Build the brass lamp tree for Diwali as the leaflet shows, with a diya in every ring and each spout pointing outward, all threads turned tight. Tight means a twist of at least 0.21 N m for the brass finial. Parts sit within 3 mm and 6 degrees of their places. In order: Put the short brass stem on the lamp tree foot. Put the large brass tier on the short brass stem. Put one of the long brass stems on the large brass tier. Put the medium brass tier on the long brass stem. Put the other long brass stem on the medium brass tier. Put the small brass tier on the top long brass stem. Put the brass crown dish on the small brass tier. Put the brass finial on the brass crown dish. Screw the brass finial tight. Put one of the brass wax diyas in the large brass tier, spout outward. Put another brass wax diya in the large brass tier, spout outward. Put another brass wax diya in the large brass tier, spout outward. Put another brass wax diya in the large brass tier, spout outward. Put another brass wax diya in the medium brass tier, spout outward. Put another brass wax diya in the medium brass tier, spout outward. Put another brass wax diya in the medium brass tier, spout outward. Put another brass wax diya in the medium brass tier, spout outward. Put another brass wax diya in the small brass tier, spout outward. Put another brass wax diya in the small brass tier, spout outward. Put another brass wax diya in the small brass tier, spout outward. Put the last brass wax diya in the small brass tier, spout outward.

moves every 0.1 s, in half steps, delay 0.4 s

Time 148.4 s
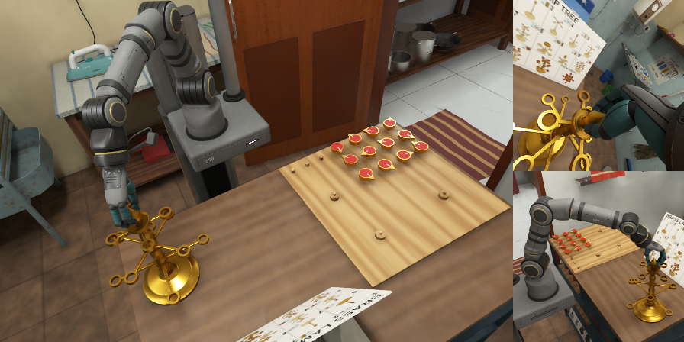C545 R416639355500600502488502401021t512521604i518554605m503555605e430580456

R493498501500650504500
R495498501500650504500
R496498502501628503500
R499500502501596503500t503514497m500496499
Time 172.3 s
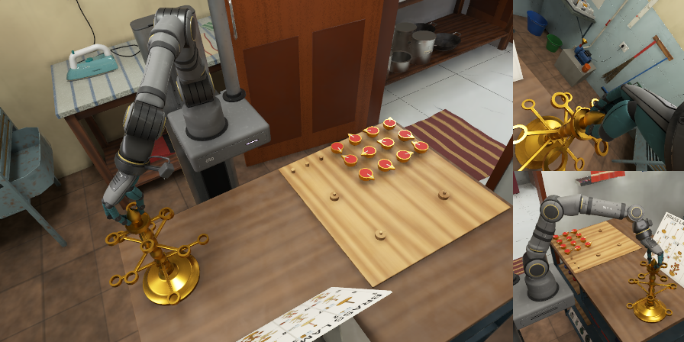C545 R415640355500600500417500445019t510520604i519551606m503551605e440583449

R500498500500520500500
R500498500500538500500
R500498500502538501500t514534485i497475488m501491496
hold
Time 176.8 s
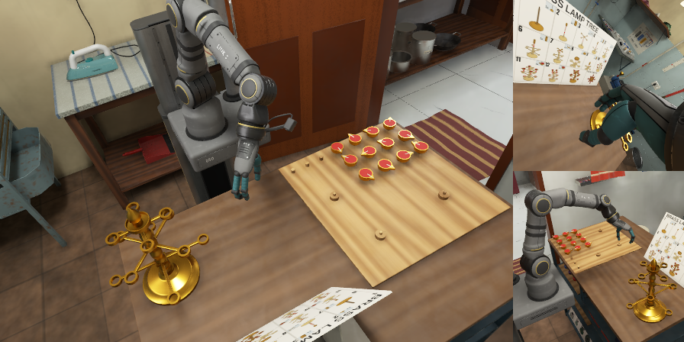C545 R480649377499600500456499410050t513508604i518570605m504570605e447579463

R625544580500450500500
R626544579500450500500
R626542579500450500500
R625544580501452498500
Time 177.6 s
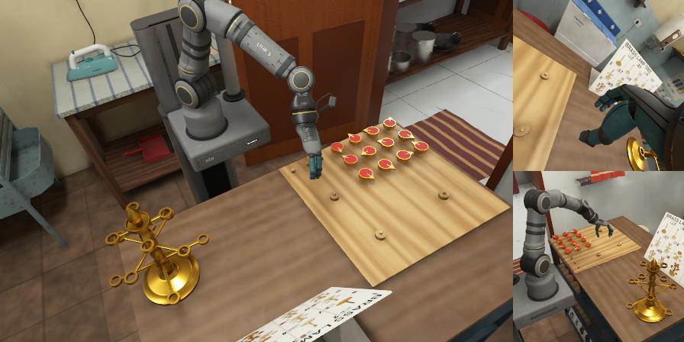C545 R519662402499600499507499400050t513508604i518570605m504570605e454580465

R621544583500450500500
R622544585500450500500e561544486
R618542588501448498500
R616540591501448498500
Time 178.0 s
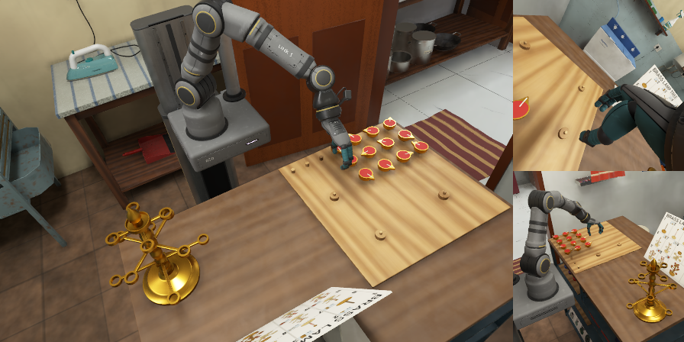C545 R539669414500600500533500405050t513508604i518570605m504570605e463584464

R612540594501448498500
R607538600501448498500
R603538607501446498500
R593536611501446498500
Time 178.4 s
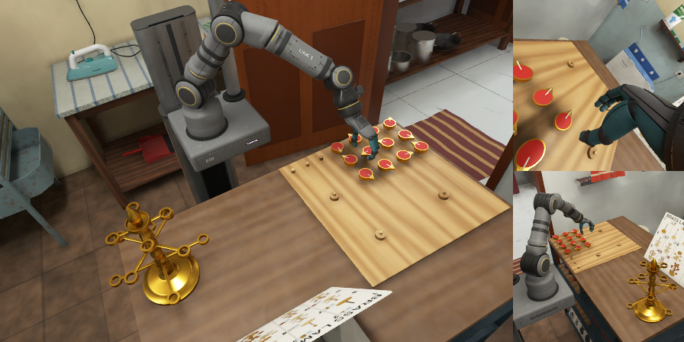C545 R558676427499600500557500418050t513508604i518570605m504570605e472590462

R584532615501446498500
R574530620501446498500
R564526626501446498500
R558526628501446498500
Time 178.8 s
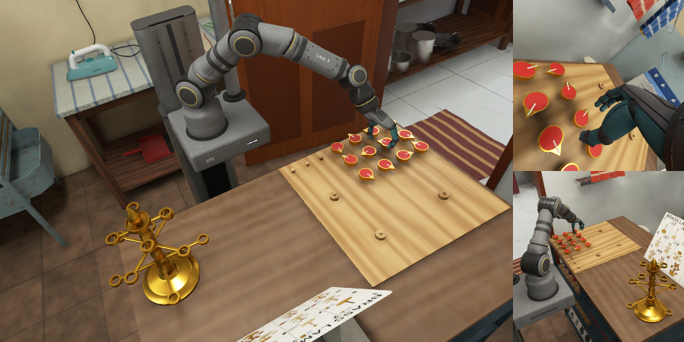C545 R575682443499600500577501437050t513508604i518570605m504570605e481599462

R553528625501450498500
R545534604501458498500
R532538581501468498500
R519532548501480498500
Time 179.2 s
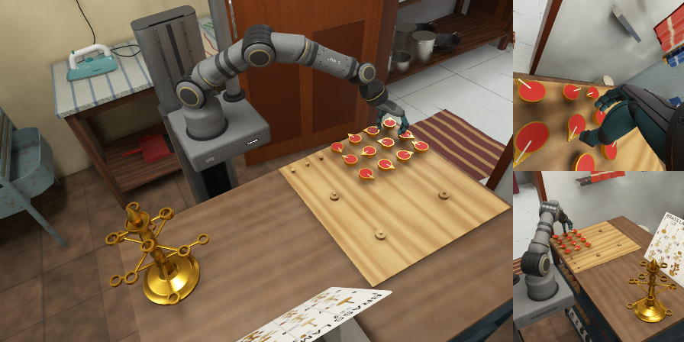C545 R586687462499600500592501461050t513508604i518570605m504570605e489607464

hold
hold
hold
hold
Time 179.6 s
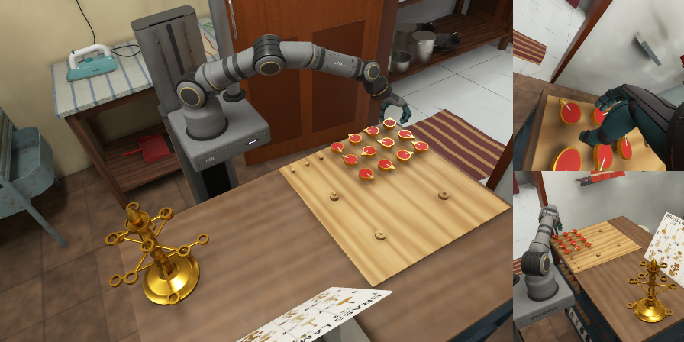C545 R593692477499600500598501481050t513508604i518570605m504570605e494616467

hold
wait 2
R497496498
hold
hold
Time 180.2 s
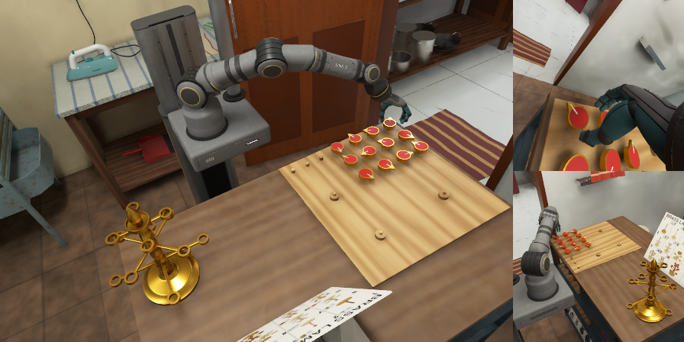C545 R594694480500600500599500485050t513508604i518570605m504570605e495619467

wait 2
R499512513
R500526525t500504500i500497500m500497500
R499540530t500506500i500495500m500495500
R501542523i500495500
R499532513t499505500i500495500m500495500
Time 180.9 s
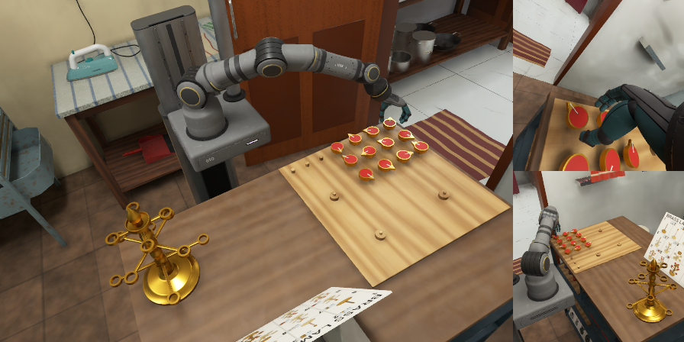C545 R594694480500600500599500485050t513508604i518570605m504570605e495619467

Rt499504500i500495500m500495500
Rt500499500i500499500m500495500
Rt500502500i500498500m499500500
Rt501508499i500495499m500499500
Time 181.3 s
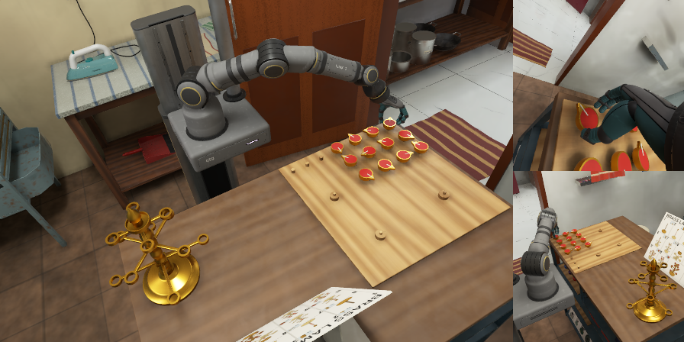C545 R594698483500600500599500485043t513512604i518566605m504567605e497621470

Rt501514498i500492498m500498499
Rt501514498i499492498m500497499
Rt501515498i499491499m500495499
hold
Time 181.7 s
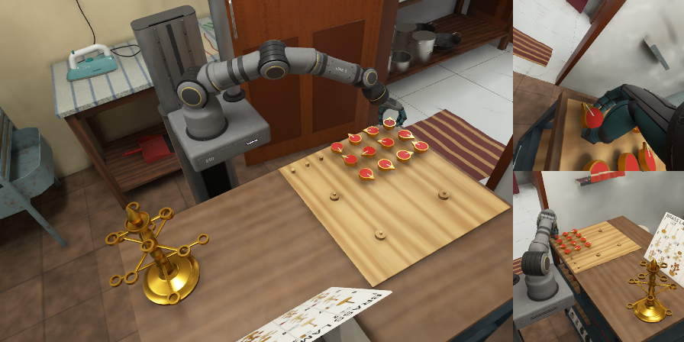C545 R594701484500600500599500485039t513512604i518564606m503563605e497623471

hold
Ri500490498
R499496497
R499494497
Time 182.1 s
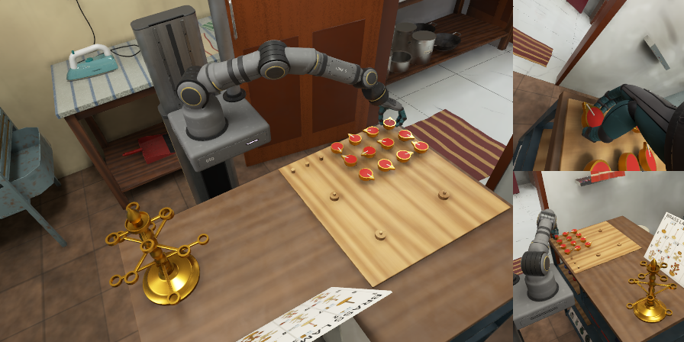C545 R594701484500600500599500485036t513515604i518563605m503563605e497623471

R499486497
R496476495
R485462478500504500500
R469450453500510500500
R451444421500518500500e461424464
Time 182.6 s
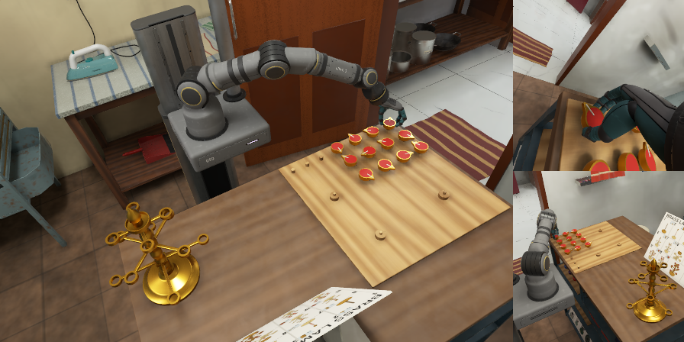C545 R594701484500600500599500485036t513515605i518562605m503563605e497622471

R435442396500524500500e449414460
R425444381499528502500e440414459
R420446374499530502500e436418463
R414450373499532502500
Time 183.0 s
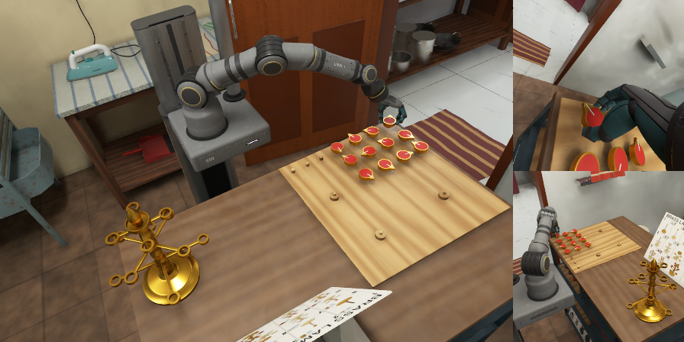C545 R592695481500600500598500483036t513515605i518562605m503563605e495618469

R409456372500534500500
R404462374500538500500
R400466376500540500500
R396472379501544503500
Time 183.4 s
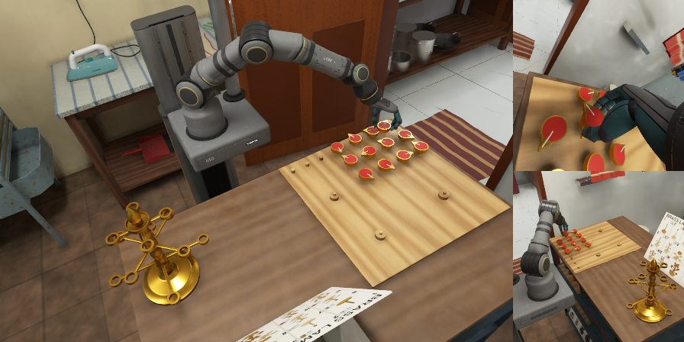C545 R581687464500600500595500469036t513515605i518562605m503563605e487605463

R394478380501546503500
R390484382501548503500
R389486384500548500500
R385490386500550500500
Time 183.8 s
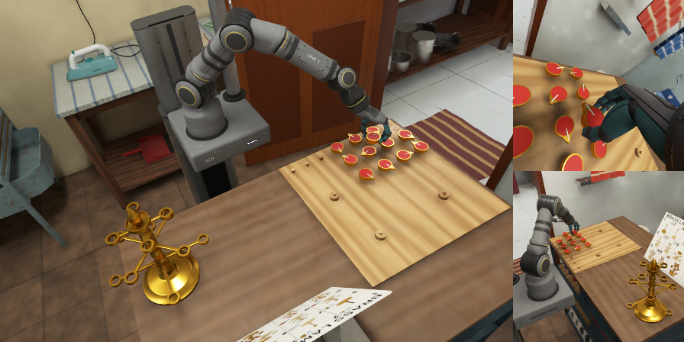C545 R569682447501600500589499454036t513515605i518562605m503563605e477594461

R384492388500552500500
R383496390499552502500
R383498390499552502500
R382500391499554502500
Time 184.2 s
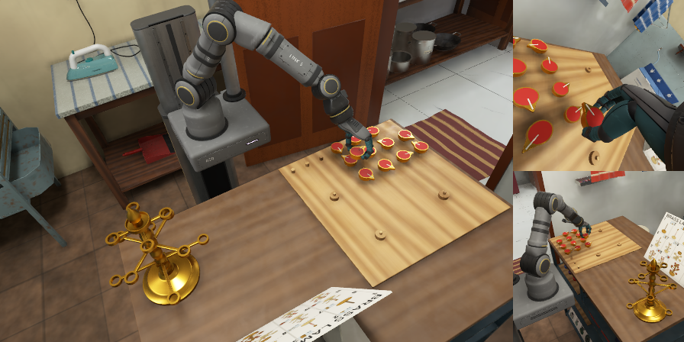C545 R550679427500600500572500431036t513515605i518562605m503563605e468588461

R381500390500554500500
R382500391500554500500
R381500390500554500500
R381502390499554502500e482504471
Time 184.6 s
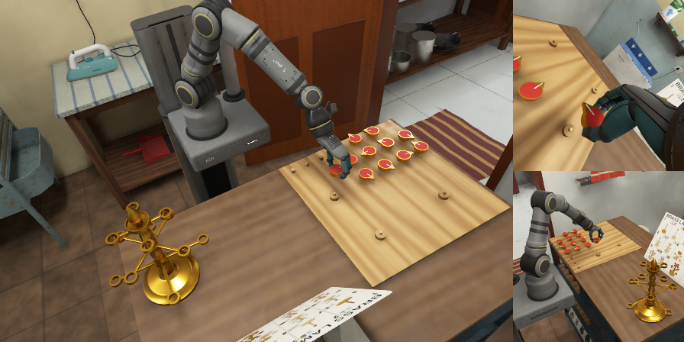C545 R533678410500600500551500414036t513515605i518562605m503563605e462584461

R380502392499554502500e485506466
R381500393500552500500e487510463
R381498393500552500500
R380498395500552500500
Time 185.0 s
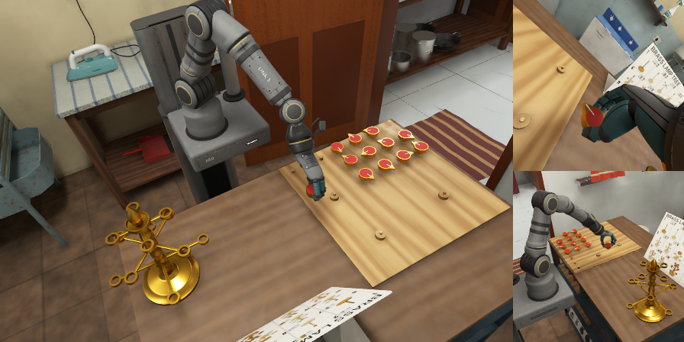C545 R515678393500600500524500403036t513515605i518562605m503563605e459584460

R379498394500552500500
R378498396500552500500
R377496397500552500500
R375494401499552502500
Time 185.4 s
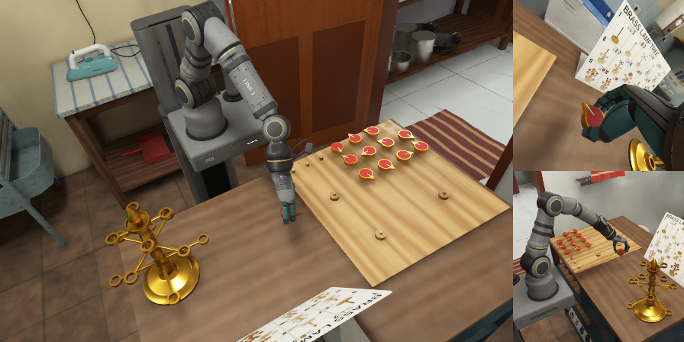C545 R499679379500600500500500400036t513515605i518562605m503563605e457585454

R374492403499550502500
R372490406499550502500
R368488409500548500500
R366486412500548500500
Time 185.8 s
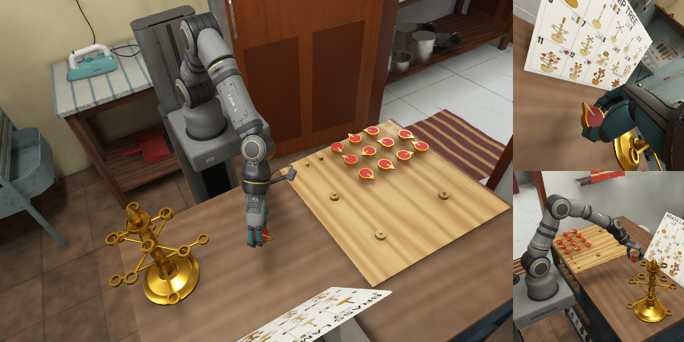C545 R478678361500600501469501405036t513515605i518562605m503563605e456588447

R366484417500548500500
R366484419497546501500
R371486424497544501500
R387496436497538501500
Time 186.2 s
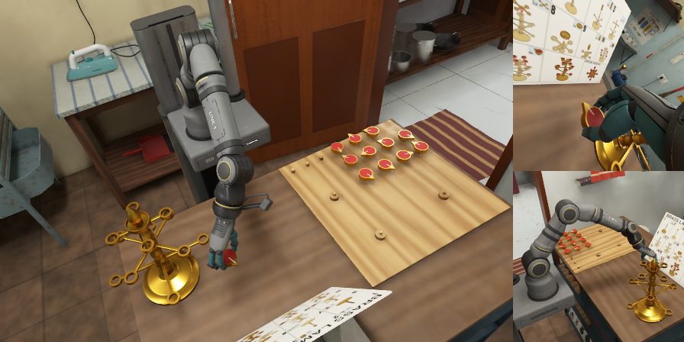C545 R458677346500600501445501417036t513515605i518562605m503563605e453593438

R413508450500530500500
R446512469500518500500
R472510484
hold
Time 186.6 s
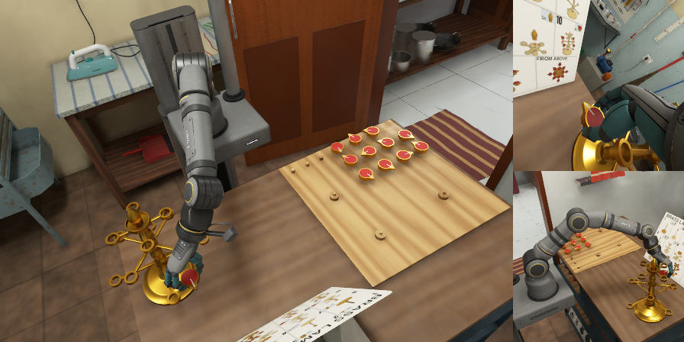C545 R437675334500600501426501433036t513515605i518562605m503563605e449601429

hold
hold
hold
Rt500514497i498491498m502495499
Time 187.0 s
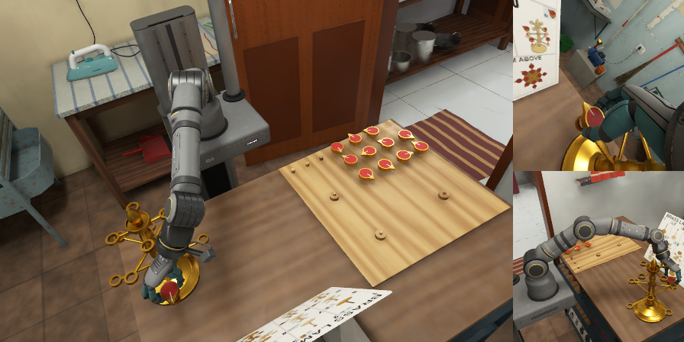C545 R429676329500600501419501441036t513515605i518562605m503563605e445609422

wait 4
R502508501
R502516501
R502524501
R500524500
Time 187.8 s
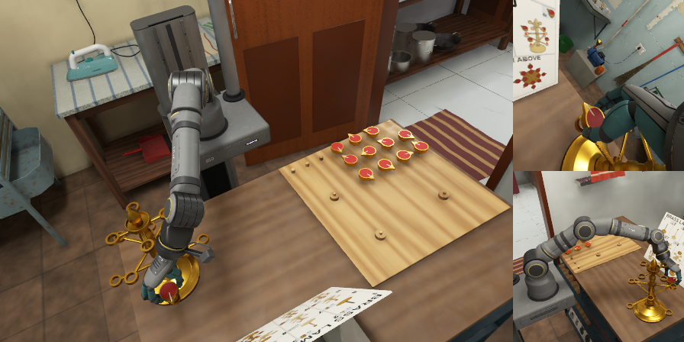C545 R428676329500600500419501441036t512515604i517562605m504563605e445610422

hold
R499510502
hold
hold
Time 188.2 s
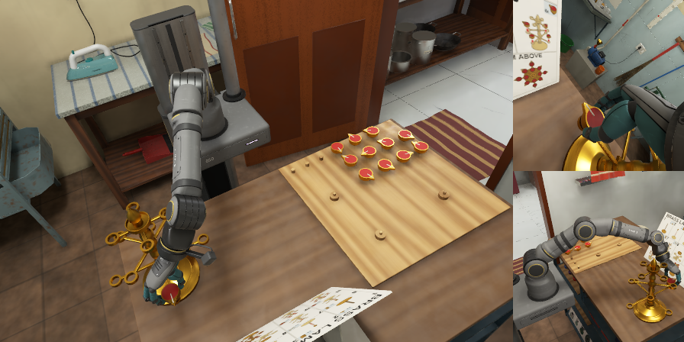C545 R429679329500600501419501441036t512514604i517562605m504563605e445610422

hold
hold
Rt502514497
Rt501507499i500496499m500498499
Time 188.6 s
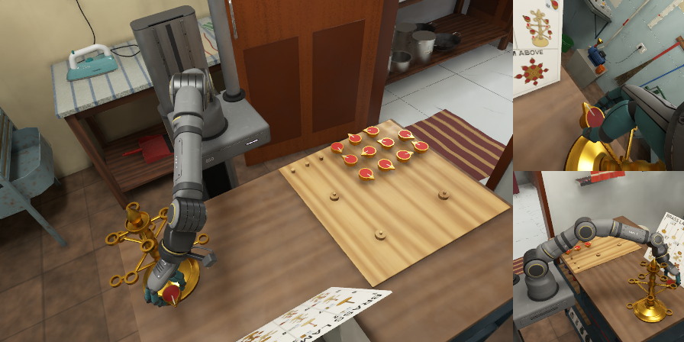C545 R429681329500600500419501441036t512515604i517562605m504563605e446611422

R500498500t499500500i500499500m500499500
Rt500499500i500501500m500501500
Rt500499500i500502500m500502500
R500498500t500498500i500502500m500503500
Rt500497500i500503500m500503500
R500484496t500495500i500505500m500505500
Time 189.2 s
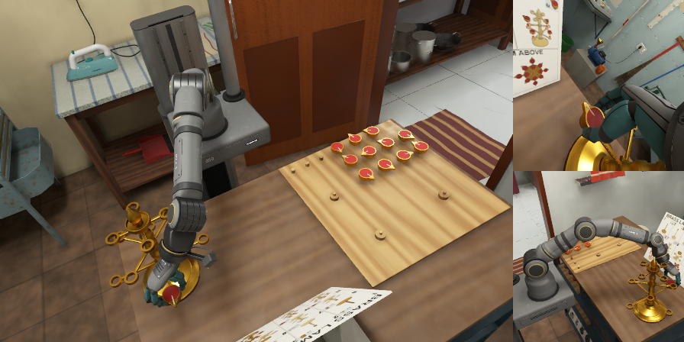C545 R429681329500600500419501441037t512514604i517563605m504564605e446611422

R500462488500496500500t500497500
R515448490500490500500
R539446499500480500500t501500500m499501500
R570458522500476500500
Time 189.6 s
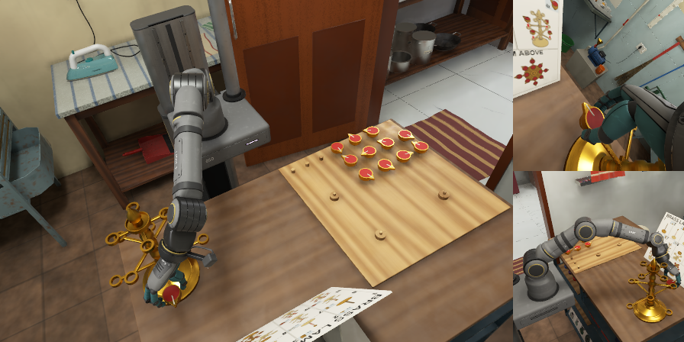C545 R429680329500600500419501441044t512511604i517566605m504567605e446611422

R598478547500476500500e527442545
R614494567500478500500
R620506580500480500500
R622512585500482500500
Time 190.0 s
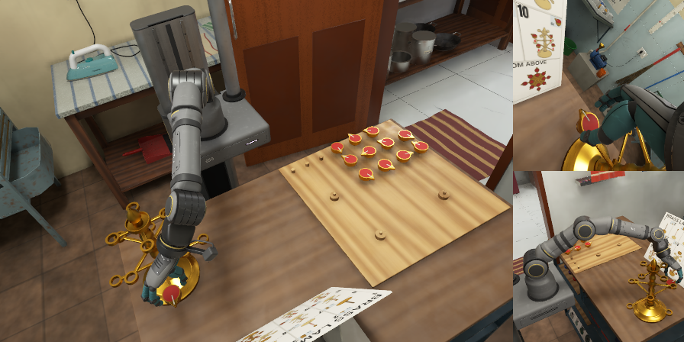C545 R432674328500600500423500436049t512509604i517570605m504570605e445609423

R621516587502484501500
R620518589502484501500
R620518589502484501500
R620518589500484500500
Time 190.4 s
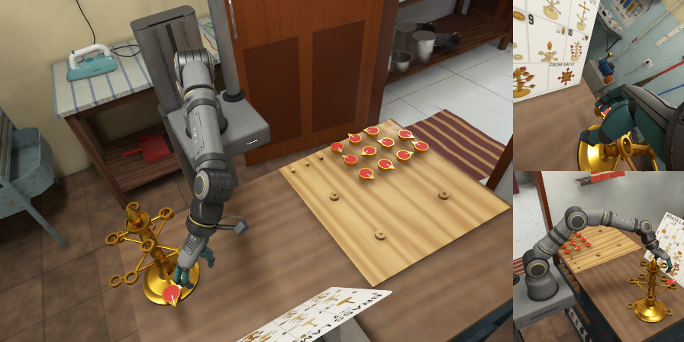C545 R448672337500600500431500428049t513509604i517570605m503570605e450600430

R618520588500484500500
R618520588501486498500
R618520588503486499500
R620518589501486498500
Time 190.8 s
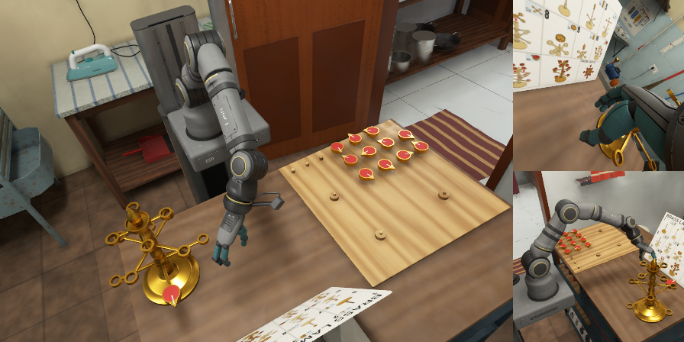C545 R467675351499600500438500422049t513509604i517570605m503570605e457594439

R620518589500484500500
R619518591500484500500e533504528
R616520591500484500500
R612518594500484500500
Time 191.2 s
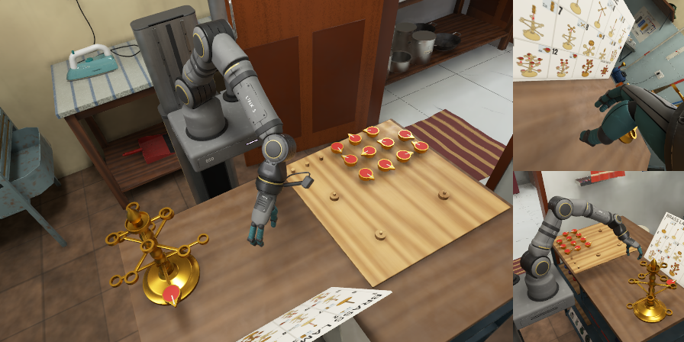C545 R486678365500600500444500417049t513509604i517570605m503570605e463592446

R610518597501484498500
R608518601501486498500
R604520605502486501500
R599518609500486500500
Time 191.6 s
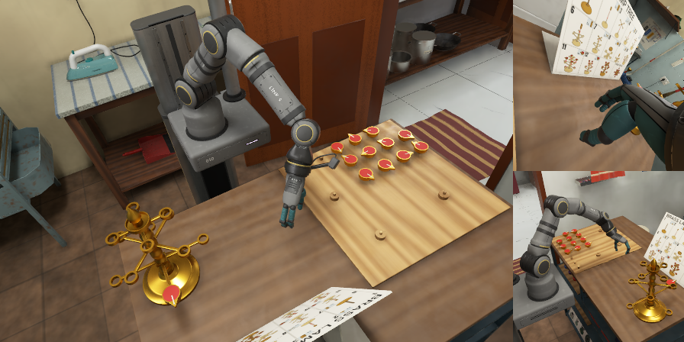C545 R504681378500600500451500413049t513509604i517570605m503570605e468592450

R593518615500486500500
R586518620500486500500
R578516625501486498500
R569516629500486500500
